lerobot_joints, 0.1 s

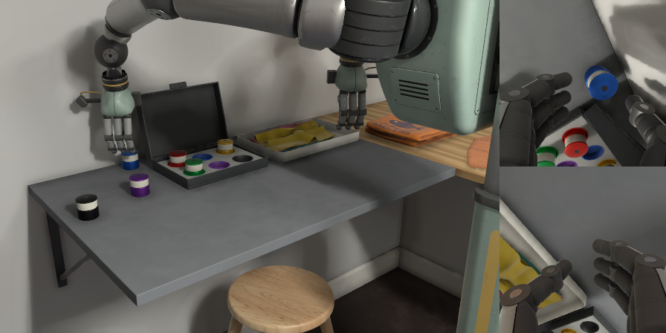R joints 114 25 -112 128 -72 5 42, 416 -106 115, 9 -6 -99, -85 51 -11, 24, tips 0 -21 145, 23 20 147, 0 20 147, -23 19 147. L joints 102 33 -125 54 -61 27 -100, 708 373 80, 13 -10 -99, 80 -57 17, 63, tips 0 60 145, 23 -21 147, 0 -21 147, -23 -23 148. Torso joints 687. Base. Camera -461 869 479, 75 -56 -35, -61 -79 -1
{"right_j1.pos": 114.0, "right_j2.pos": 24.6, "right_j3.pos": -112.3, "right_j4.pos": 128.4, "right_j5.pos": -71.8, "right_j6.pos": 4.8, "right_j7.pos": 42.0, "right_grip.pos": 19, "right_thumb_x.pos": 0.0, "right_thumb_y.pos": -21.5, "right_thumb_z.pos": 144.8, "right_index_x.pos": 23.0, "right_index_y.pos": 19.7, "right_index_z.pos": 146.8, "right_middle_x.pos": 0.0, "right_middle_y.pos": 19.9, "right_middle_z.pos": 146.7, "right_ring_x.pos": -23.0, "right_ring_y.pos": 19.5, "right_ring_z.pos": 146.5, "left_j1.pos": 102.0, "left_j2.pos": 33.4, "left_j3.pos": -125.4, "left_j4.pos": 53.7, "left_j5.pos": -61.4, "left_j6.pos": 26.9, "left_j7.pos": -99.9, "left_grip.pos": 50, "left_thumb_x.pos": 0.0, "left_thumb_y.pos": 59.8, "left_thumb_z.pos": 144.9, "left_index_x.pos": 23.0, "left_index_y.pos": -20.8, "left_index_z.pos": 147.0, "left_middle_x.pos": 0.0, "left_middle_y.pos": -21.2, "left_middle_z.pos": 147.2, "left_ring_x.pos": -23.0, "left_ring_y.pos": -23.3, "left_ring_z.pos": 147.5, "t1.pos": 687.0, "forward.pos": 0.0, "left.pos": 0.0, "turn_left.pos": 0.0}

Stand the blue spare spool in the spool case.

{"right_j1.pos": 114.0, "right_j2.pos": 24.6, "right_j3.pos": -112.3, "right_j4.pos": 128.4, "right_j5.pos": -71.8, "right_j6.pos": 4.8, "right_j7.pos": 41.9, "right_grip.pos": 19, "right_thumb_x.pos": 0.0, "right_thumb_y.pos": -21.6, "right_thumb_z.pos": 144.8, "right_index_x.pos": 23.0, "right_index_y.pos": 19.4, "right_index_z.pos": 146.9, "right_middle_x.pos": 0.0, "right_middle_y.pos": 19.8, "right_middle_z.pos": 146.7, "right_ring_x.pos": -23.0, "right_ring_y.pos": 19.7, "right_ring_z.pos": 146.6, "left_j1.pos": 101.5, "left_j2.pos": 32.7, "left_j3.pos": -125.5, "left_j4.pos": 52.7, "left_j5.pos": -61.2, "left_j6.pos": 27.3, "left_j7.pos": -100.0, "left_grip.pos": 50, "left_thumb_x.pos": 0.0, "left_thumb_y.pos": 62.8, "left_thumb_z.pos": 144.9, "left_index_x.pos": 23.0, "left_index_y.pos": -16.8, "left_index_z.pos": 147.0, "left_middle_x.pos": 0.0, "left_middle_y.pos": -17.2, "left_middle_z.pos": 147.2, "left_ring_x.pos": -23.0, "left_ring_y.pos": -18.3, "left_ring_z.pos": 147.5, "t1.pos": 687.0, "forward.pos": -0.2, "left.pos": 0.0, "turn_left.pos": 0.0}
